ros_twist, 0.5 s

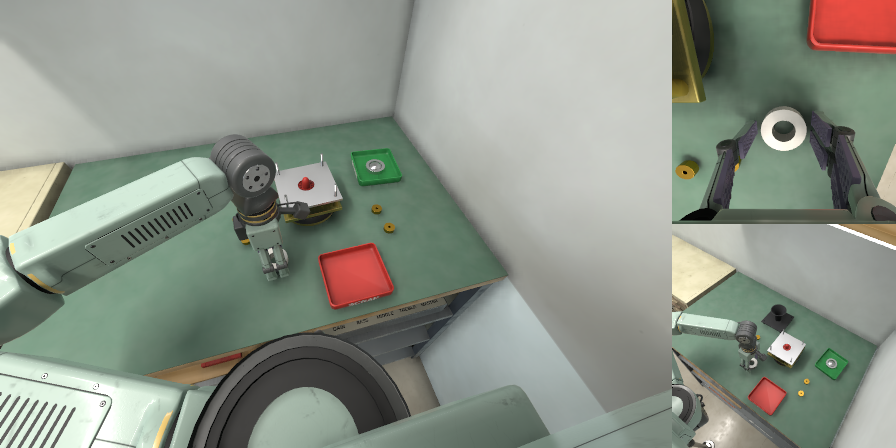R 553 27 22, 0 0 -100, -100 -4 0, 68. Base. Head -15 52. Camera 229 -20 519, 60 -16 -79, -26 -96 0

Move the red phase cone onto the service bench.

twist: {linear: {x: 0.020, y: -0.014, z: 0.172}, angular: {x: 0.00, y: 0.00, z: 0.00}}
gripper: {position: 0.042}
cmd_vel: {linear: {x: 0.000, y: 0.000}, angular: {z: 0.000}}
head: {pan: 0.00, tilt: 0.00}
